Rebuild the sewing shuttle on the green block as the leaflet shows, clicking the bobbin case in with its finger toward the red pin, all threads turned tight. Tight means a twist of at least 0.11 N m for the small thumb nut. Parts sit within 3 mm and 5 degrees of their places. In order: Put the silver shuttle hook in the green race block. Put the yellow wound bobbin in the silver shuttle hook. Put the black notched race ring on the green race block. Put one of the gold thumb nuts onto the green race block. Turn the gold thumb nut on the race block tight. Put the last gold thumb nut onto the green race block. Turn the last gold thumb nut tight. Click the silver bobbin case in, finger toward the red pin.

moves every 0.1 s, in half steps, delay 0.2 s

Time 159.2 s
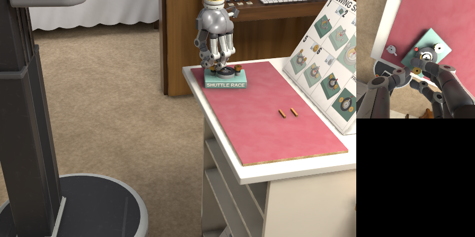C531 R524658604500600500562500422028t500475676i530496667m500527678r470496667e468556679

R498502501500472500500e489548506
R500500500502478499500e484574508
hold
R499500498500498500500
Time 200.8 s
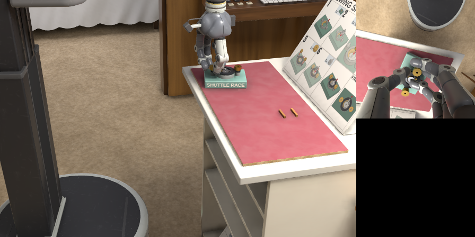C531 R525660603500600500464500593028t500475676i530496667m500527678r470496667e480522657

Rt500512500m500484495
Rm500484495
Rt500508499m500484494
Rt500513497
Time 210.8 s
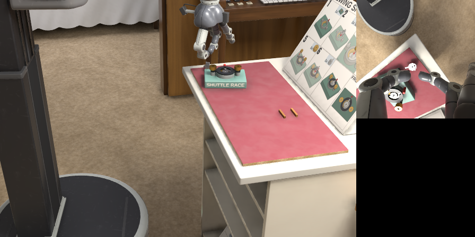C531 R523662628500600500549500587016t500477658i530625657m500517660r470625657e467521669

R499512498500502500500i500504497
R499524498500504500500i500503497
R500526500500504500500i500504497
R500524500
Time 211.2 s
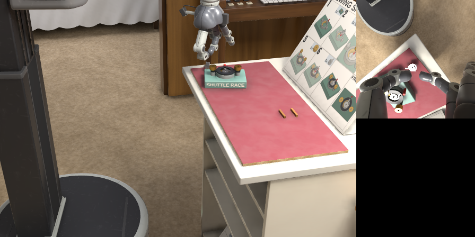C531 R522664628500600500550500587016t500479658i530623659m500518660r470623659e468522669

R500520500
R500514500
hold
hold
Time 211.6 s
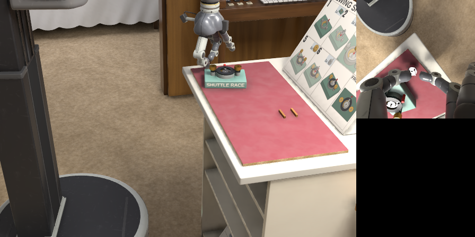C531 R523669628500600500551500586016t500479658i530624657m500519660r470623658e470526669

hold
Rt500505500m500495500r500501499
hold
Rt500505500
Rt500504500m500495500r500502498
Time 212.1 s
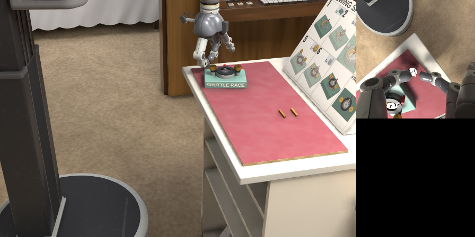C531 R523669628500600500551500586014t500480658i530624658m500518660r470623658e471526669

Rt500504500m500495500
Rt500504500m500495500
Rt500504500m500495500
Rt500504499
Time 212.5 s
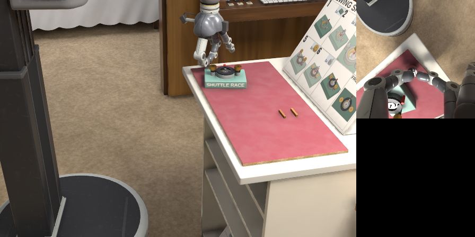C531 R523669628500600500551500586003t500485658i530624658m500511660r470622659e470526669

Rt500502498m500496498
Ri500499501m500496497r500501499
Rt500503498i500498502m500494497r500499500
Ri500497502
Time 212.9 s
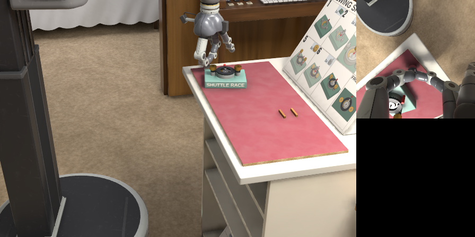C531 R523669628500600500551500586000t500488658i530624658m500509660r470622660e470526669

Rm500495498r500501499
R499500498i500499501
R499494498i500497502r500504497
R500486500
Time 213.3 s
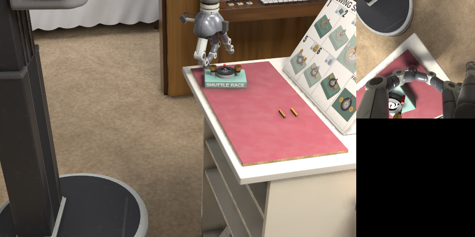C531 R523669628500600500551500586000t500488658i530620661m500508660r470617664e470526669

R500476500
R500476500t500504498i500498501m500494497r500501499
hold
R500498500t500505498i500498502m500493496r500499501
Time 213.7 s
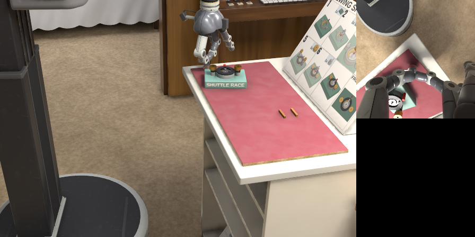C531 R522666628500600500551500586000t500488658i530617663m500508660r470620661e469524669

Rt500505497i500498502m500492495
hold
R501490497502492499500t500506497i500497502m500490494r500499500
R503472495502476499500
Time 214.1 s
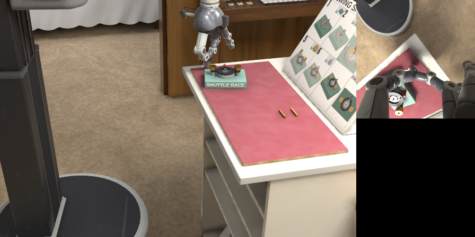C531 R523664628500600500551500586000t500488658i530615664m500508660r470618663e469523669

R503462491501458496500t500507496i500497502m500489493r500499501e485474499
R501466485499440492500m500488493r500494504e486476496
R503474484499428492500t500508495i500497502m500487492r500494504e491476492
R507480483497426491500m500486491r500497502e495482491
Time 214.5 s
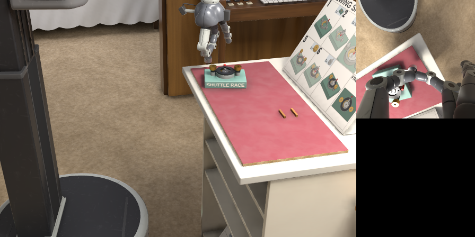C531 R523659627502600501534499594000t500488658i530612666m500508660r470617663e467519668

R506484481497426491500t500509495i500497502m500485491r500496502e497484492
R504486482495424491500e498488494
R504488482493422492500t500510494i500497502m500484490r500496503e495500504
R506490481491420492500t500511494m500483489r500498502e495508510
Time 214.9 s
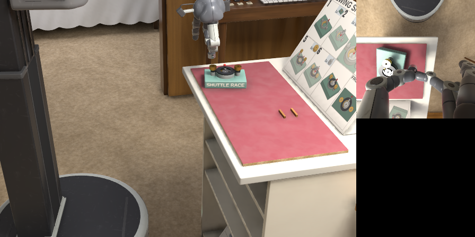C531 R524654623508600502478500598000t500488658i530610668m500508660r470611667e466515666

R506492481490416495500e500510506
R506492479490412495500t500512493i500498501m500481488r500498501e503508503
R508492479488408496500t500512492i500497502m500481486e506512500
R508494479489408497500e507512502
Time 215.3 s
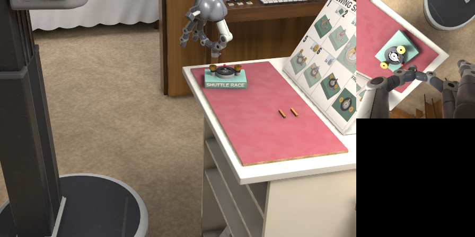C531 R526652619512599502425507565000t500488658i530607670m500508661r470607670e466515667

R510496478489410497500i500497502m500479485r500497501e509514501
R508498479489410497500e509516501
R507498477489410497500t500513491i500497501m500478484r500497502e511516501
R507498477489408499500e513518500
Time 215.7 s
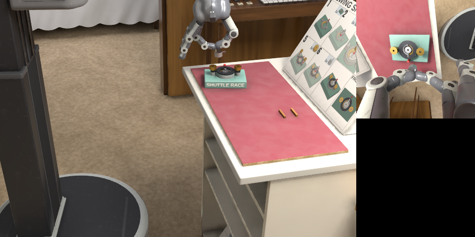C531 R527651614512599502401512499000t500488659i530604672m500508661r470605671e467518667

R509500476490406501500t500514490i500498501m500477482r500497502e518522496
R511502475491406503500e520524496
R512504473492408507500t500515489i500498501m500475481r500497501e526526489
R511506471495410510500e530528484
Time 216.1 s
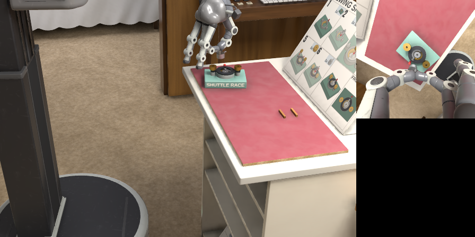C531 R529650609511599503427510433000t500488659i530601673m500508661r470602673e470522667

R510510472499426509500t500516489i500497501m500474480r500497501
R508514474501448508500
R505510484499472504500t500517488i500497501m500473479r500498501
hold
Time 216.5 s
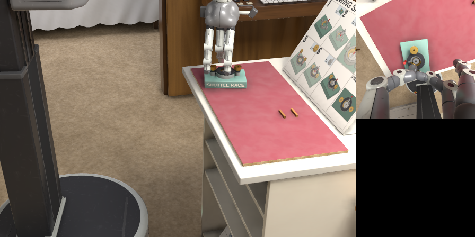C531 R532652603503600503484504401000t500488659i530599674m500508661r470599674e476528664

R500500500500500500500i500498501m500473478r500498501
R500500500500500500500
hold
hold
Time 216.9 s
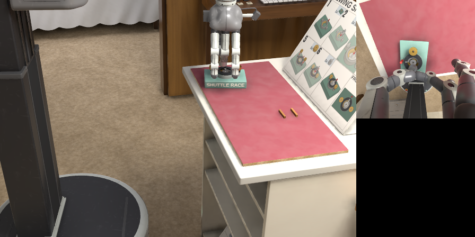C531 R532653601500600503496503400000t500489659i530596675m500508661r470597675e479530662

hold
hold
hold
R511508501502500506500
R519518500504502511500
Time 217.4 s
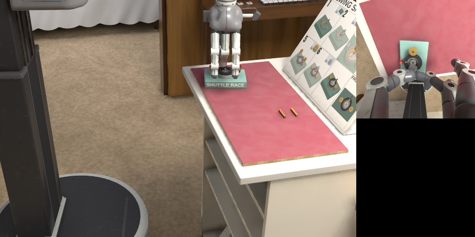C531 R532653601500600503496503400000t500489659i530595676m500508661r470596675e479530662

R518520498504502513500
R510516499502500512500
R503512501501500508500
R498508501501500502500
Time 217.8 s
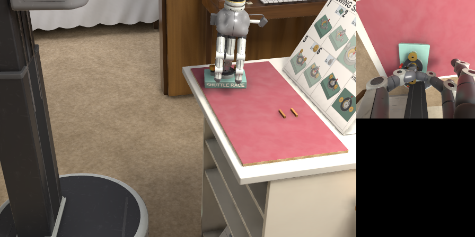C531 R536657601492600505495505400000t500489659i530595676m500508661r470596675e483534658

R500506500
R500504500
R497502499
R496500499
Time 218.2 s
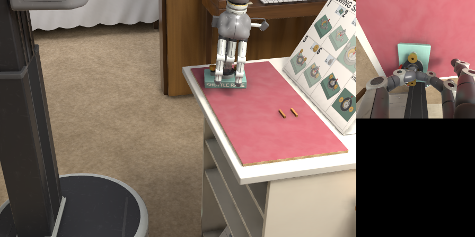C531 R535659601490599506495505400000t500489659i530595676m500508661r470596675e485536657

R494500502501500496500
R496502501499500492500
R496504501498500488500
R496504499500500487500
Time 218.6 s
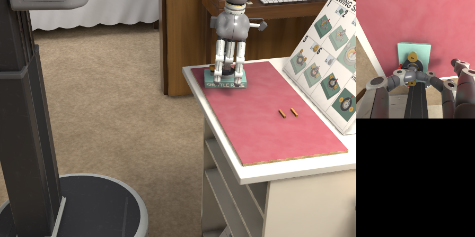C531 R535659601492600506495505400000t500489659i530595676m500508661r470596675e485535658

R497504499499500492500
R502504499499500496500
R504502499499500498500
R502502499
